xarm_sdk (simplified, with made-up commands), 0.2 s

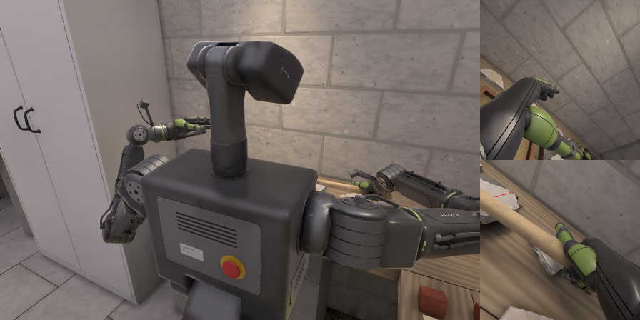R 586 -225 34, 8 16 -98, 99 13 10, 0, tips 64 100 72, 22 34 64, 6 35 58, -11 33 56, -28 43 74. L 403 315 323, 35 -94 0, -93 -35 6, 96, tips 15 12 123, 21 -106 124, 4 -106 125, -13 -107 122, -28 -104 102. Base. Camera -377 -230 603, 81 42 -41, 45 -89 -2
right.set_servo_cartesian([586.4, -224.7, 34.5, 174.1, -8.2, 98.4])
right.set_gripper_position(0)
right.move_thumb(64.1, 100.2, 72.4)
right.move_index(21.7, 33.9, 64.0)
right.move_middle(5.7, 35.0, 57.9)
right.move_ring(-11.2, 32.9, 56.2)
right.move_little(-27.8, 42.8, 74.3)
left.set_servo_cartesian([403.2, 314.9, 323.5, 94.8, -86.7, 15.9])
left.set_gripper_position(850)
left.move_thumb(15.0, 12.0, 123.1)
left.move_index(21.1, -105.6, 124.2)
left.move_middle(4.0, -106.2, 125.3)
left.move_ring(-12.6, -106.9, 121.5)
left.move_little(-28.1, -104.4, 102.2)
base.move(0.0, 0.0, 0.0)

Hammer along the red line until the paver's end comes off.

right.set_servo_cartesian([584.6, -197.5, 135.0, 171.4, -24.3, 97.4])
right.move_thumb(64.9, 95.8, 79.3)
right.move_index(21.8, 34.6, 61.5)
right.move_middle(5.6, 37.1, 55.8)
right.move_ring(-11.5, 33.8, 48.6)
right.move_little(-28.3, 42.2, 67.2)
left.set_servo_cartesian([404.7, 314.9, 322.6, 95.0, -86.6, 15.7])
base.move(-0.2, -0.1, 0.0)
